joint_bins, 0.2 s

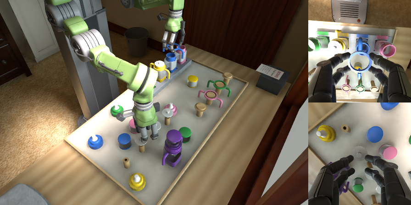R joints 10 8 51 44 134 128 -27, 564 -281 114, 0 0 -100, -87 49 0, 26, tips 18 -21 147, 18 21 147, -18 21 146, -18 -21 146. L joints -7 -51 87 79 115 154 35, 372 159 186, 1 -1 -100, -5 100 -1, 42, tips 19 29 146, 18 -29 146, -18 -29 146, -18 30 146. Torso joints 713. Base. Camera 883 -626 760, -43 54 -72, 78 62 0

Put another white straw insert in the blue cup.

128 128 130 126 129 126 129 53 128 128 128 128 128 128 128 128 128 128 128 128 132 126 105 146 142 111 138 56 128 128 128 128 128 128 128 128 128 128 128 128 128 128 128 128
